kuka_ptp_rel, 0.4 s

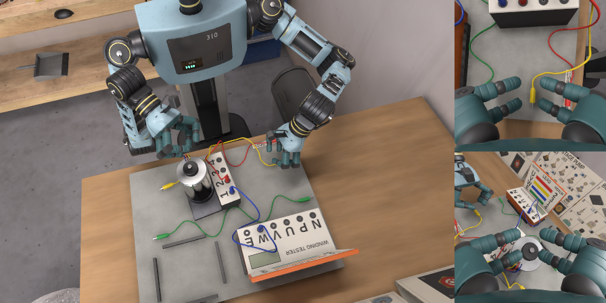R joints 40 9 -7 138 36 -115 76, 468 -118 251, 72 43 -55, 66 -67 33, 23, tips 19 -20 109, 19 20 109, -19 19 109, -19 -19 109. L joints 58 40 -47 103 85 -94 53, 479 107 87, 2 -44 -90, -100 0 -3, 23, tips 19 20 110, 19 -20 109, -19 -20 109, -19 19 109. Torso joints 598. Base. Camera 818 -99 848, -47 9 -88, 31 95 -7

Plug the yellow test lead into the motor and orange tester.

R: PTP_REL {A1 1.31, A2 19.05, A3 4.46, A4 -3.71, A5 27.00, A6 1.64, A7 -2.04}
R: GRIP(23.1)
L: PTP_REL {A1 3.62, A2 -3.07, A3 -4.98, A4 -1.51, A5 -4.26, A6 -5.20, A7 1.04}
